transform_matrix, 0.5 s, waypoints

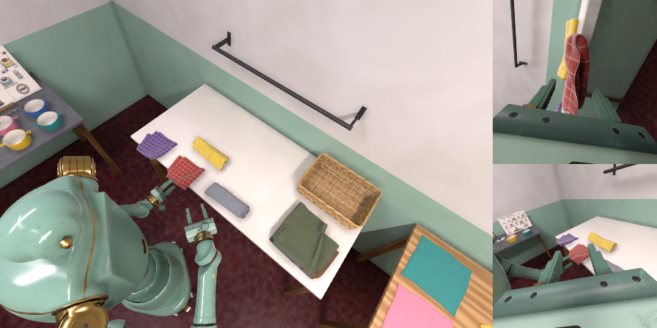R 384 47 344, 0 98 -21, 100 0 1, 48. L 285 381 -9, 87 49 -3, -3 -1 -100, 70. Base. Camera 406 -326 1288, 23 46 -86, 94 -35 6
right matrix: -0.007 1.000 0.003 0.384 0.209 -0.001 0.978 0.047 0.978 0.008 -0.209 0.344; gripper: 0.048
left matrix: 0.487 -0.029 0.873 0.285 -0.873 -0.015 0.487 0.381 -0.001 -0.999 -0.033 -0.009; gripper: 0.070
base: 0.000 0.000 0.000

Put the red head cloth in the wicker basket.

right matrix: -0.008 1.000 0.003 0.384 0.209 -0.001 0.978 0.047 0.978 0.008 -0.209 0.344
left matrix: 0.491 -0.003 0.871 0.330 -0.871 0.001 0.491 0.406 -0.002 -1.000 -0.002 -0.008
